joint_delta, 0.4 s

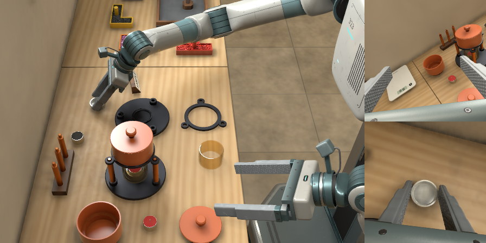R joints 53 28 -47 82 -147 76 37, 827 -250 24, 57 -1 -82, -2 -100 0, 49. L joints 13 52 25 142 -109 77 0, 530 354 328, 85 -39 -37, -49 -84 -24, 128. Torso joints 738. Base. Camera 713 888 1122, -10 -67 -73, -99 14 1

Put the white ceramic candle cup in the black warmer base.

R509511504574506565531496 L500500501500500500500500 B500500500
